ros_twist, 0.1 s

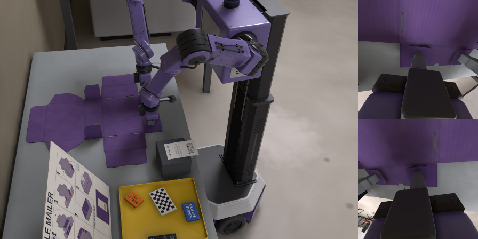R 383 -48 21, 4 27 -96, -13 -95 -27, 0. L 402 110 21, -3 -26 -96, -12 -96 27, 0. Base. Camera 664 1267 1147, -23 -69 -68, -95 30 2

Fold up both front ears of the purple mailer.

right_twist: {linear: {x: -0.006, y: -0.045, z: 0.089}, angular: {x: 0.24, y: -0.03, z: 0.00}}
right_gripper: {position: 0.000}
left_twist: {linear: {x: 0.003, y: 0.017, z: 0.089}, angular: {x: -0.25, y: 0.04, z: 0.00}}
left_gripper: {position: 0.000}
cmd_vel: {linear: {x: 0.000, y: 0.000}, angular: {z: 0.00}}
